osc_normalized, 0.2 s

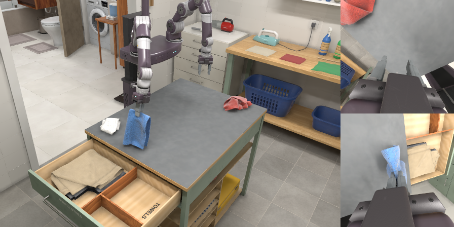R 398 -564 1041, 0 -22 -97, 0 -97 22, 8. L 366 143 1043, 0 0 -100, -72 -70 0, 56. Base. Camera 1362 -1584 1911, -51 69 -52, 79 61 4

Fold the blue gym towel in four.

[0.018, 0.132, -0.076, -0.106, -0.001, 0.000, 0.91, 0.000, 0.000, 0.000, 0.000, 0.000, 0.000, -0.20, 0.000, 0.000, 0.000]
